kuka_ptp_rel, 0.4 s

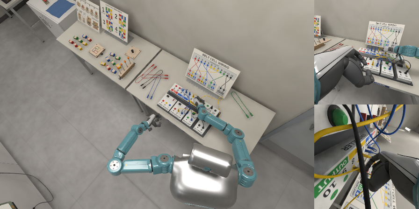R joints 68 1 -78 66 -2 -54 4, 672 30 917, 74 -42 -52, 50 87 1, 0, tips 18 36 106, 21 54 108, 7 44 65. L joints 67 112 -69 131 127 -27 18, 377 322 1063, 6 -70 -71, -100 -9 0, 9, tips 18 -30 106, 18 -64 107, 6 -44 74. Torso joints 299. Base. Camera -22 115 2387, 37 18 -91, 16 -98 -13

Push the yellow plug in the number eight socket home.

R: PTP_REL {A1 -0.24, A2 -0.02, A3 -0.04, A4 -0.75, A5 -0.29, A6 0.77, A7 0.19}
R: GRIP(0.1)
R: SET_middle({middle_x 0.0, middle_y 0.5, middle_z -0.9})
L: PTP_REL {A1 -0.06, A2 -0.11, A3 0.07, A4 -0.09, A5 -0.07, A6 -0.02, A7 0.08}
L: GRIP(9.1)
